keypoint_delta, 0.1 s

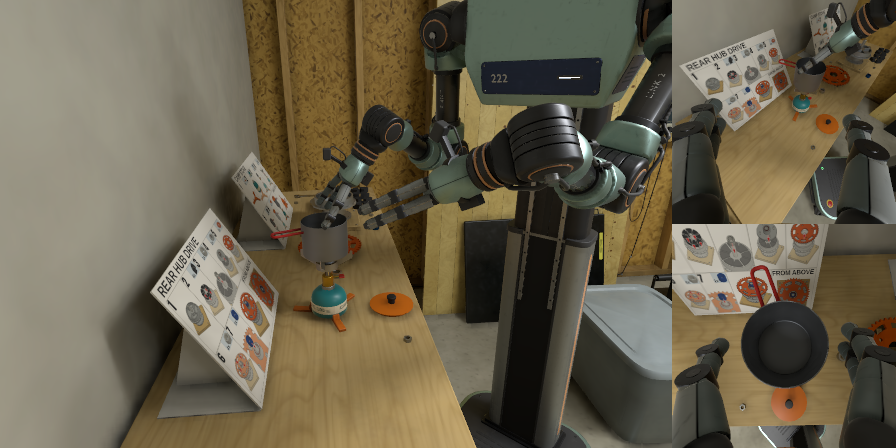R -39 325 930, -58 82 -1, -5 -2 100, 123, tips 0 -71 146, 12 70 147, -12 70 147. L 95 213 632, -58 49 65, 74 0 67, 126, tips 0 75 145, 12 -74 147, -12 -74 147. Base. Camera 598, -2 36 93, 100 5 0

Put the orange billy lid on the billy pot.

R506477494532524530509503486t500511500i500489500m500489500 L500500500 B500500500
